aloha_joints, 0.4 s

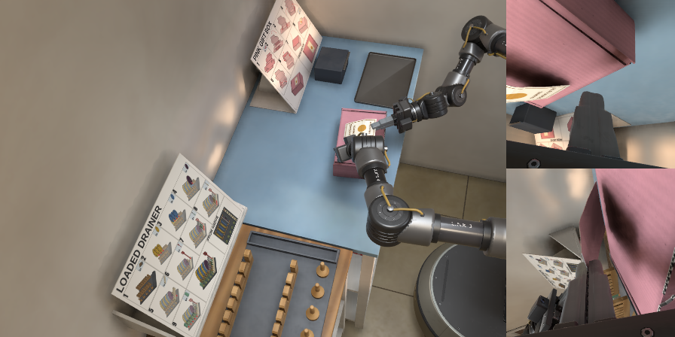R joints 57 55 -105 124 40 -29 -35, 551 -185 963, 85 51 -15, -16 -2 -99, 0. L joints 92 11 -96 86 -50 -11 108, 624 -57 981, 35 -49 -80, 81 58 0, 0. Torso joints 737. Base. Camera 440 916 2382, 27 -49 -83, -94 -30 -13
[1.600, 0.195, -1.669, 1.506, -0.868, -0.189, 1.884, 0.00, 0.998, 0.961, -1.833, 2.159, 0.704, -0.505, -0.612, 0.00, 0.737, 0.000, 0.000, 0.000]

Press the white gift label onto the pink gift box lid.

[1.578, 0.026, -1.684, 1.314, -0.847, -0.176, 1.866, 0.00, 0.938, 0.938, -1.835, 2.111, 0.756, -0.455, -0.656, 0.00, 0.737, 0.000, 0.000, 0.000]
